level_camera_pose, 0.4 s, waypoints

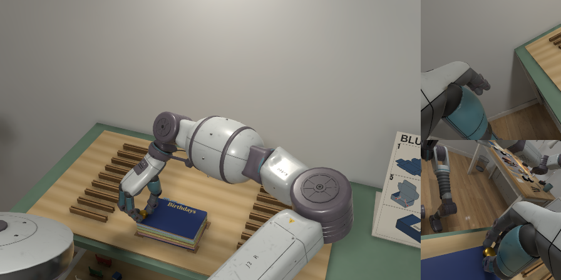R -177 900 863, 2 100 -1, -89 2 -46, 13, tips 21 41 153, 34 76 154, 9 74 153. L -709 742 991, 0 100 0, -21 0 -98, 119, tips 21 13 152, 30 -130 154, 6 -130 154. Base. Camera 985, 0 61 80, 100 -1 0
R456725466502600499411502454013t500500500i500500500m500500500 L323686498500600500479500402119t500500500i500500500m500500500 B500500500

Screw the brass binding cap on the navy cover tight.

R456725466501600499404501529000t503523492i498489496m500492497 L323685498500600500479500402119
